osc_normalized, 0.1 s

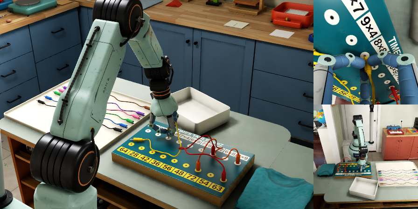R 486 65 859, 4 -14 -99, 46 -88 14, 8, tips 0 -10 129, 12 5 131, -13 5 130. Base. Camera -538 -620 1669, 71 51 -49, 57 -82 -2

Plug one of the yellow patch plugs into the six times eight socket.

[-0.002, 0.000, 0.002, 0.019, 0.004, 0.005, 1.00, 0.000, 0.000, 0.000, 0.000, 0.000, 0.000, 0.000, 0.000, 0.000, 0.000, 0.000, 0.000]
